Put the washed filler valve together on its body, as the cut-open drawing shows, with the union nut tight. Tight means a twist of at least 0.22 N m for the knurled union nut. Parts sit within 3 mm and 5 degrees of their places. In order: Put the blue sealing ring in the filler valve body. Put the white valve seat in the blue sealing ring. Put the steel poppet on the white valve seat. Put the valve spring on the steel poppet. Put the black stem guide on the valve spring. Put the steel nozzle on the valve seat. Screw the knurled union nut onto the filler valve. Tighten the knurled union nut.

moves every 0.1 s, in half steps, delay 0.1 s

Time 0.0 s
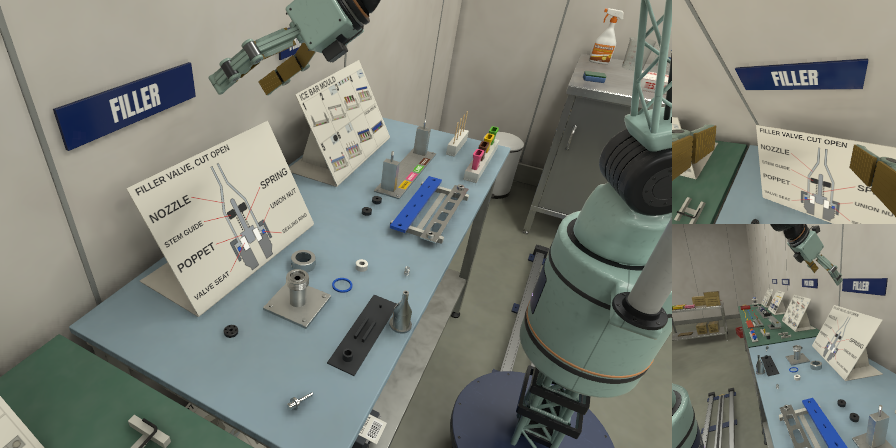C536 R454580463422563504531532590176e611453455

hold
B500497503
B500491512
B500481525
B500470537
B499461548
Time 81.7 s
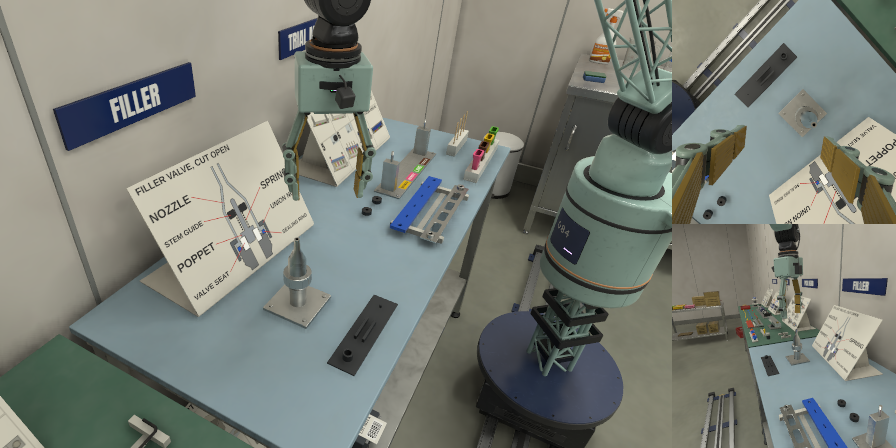C536 R496618440499600500401500485109e596485481

hold
hold
hold
hold
hold
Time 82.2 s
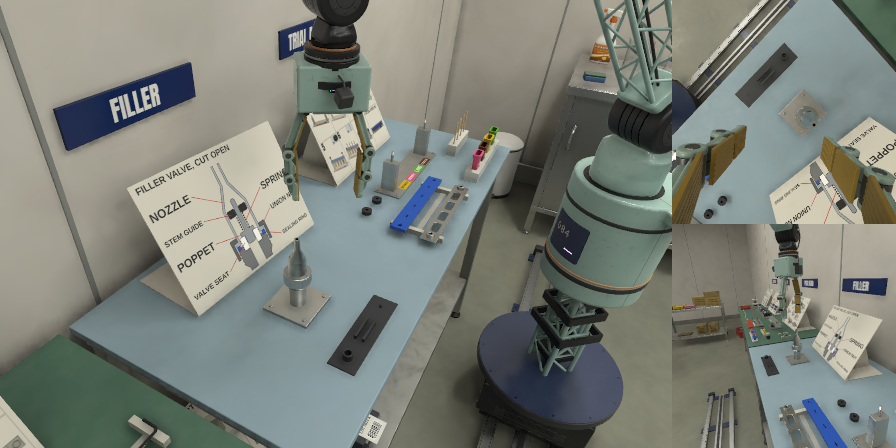C536 R496618440500600501401500485109e596486481

hold
hold
hold
hold
hold
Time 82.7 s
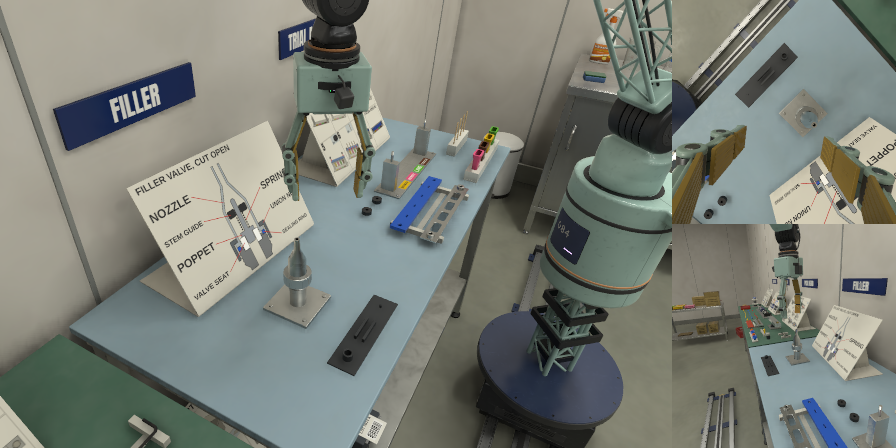C536 R496618440500600501401500485109e596486481

done
